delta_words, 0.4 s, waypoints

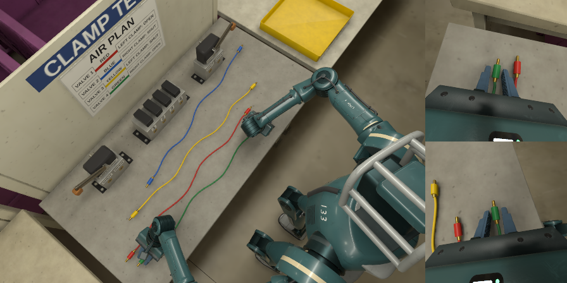R 223 1196 549, 42 77 49, 76 0 -65, 25. L -262 1197 -8, -44 75 -50, -75 0 66, 25. Base. Camera 1213, -1 94 35, 100 1 0

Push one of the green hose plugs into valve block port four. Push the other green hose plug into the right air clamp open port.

R right 0 tipaway 0 close 25 L right 0 close 25 B500500500
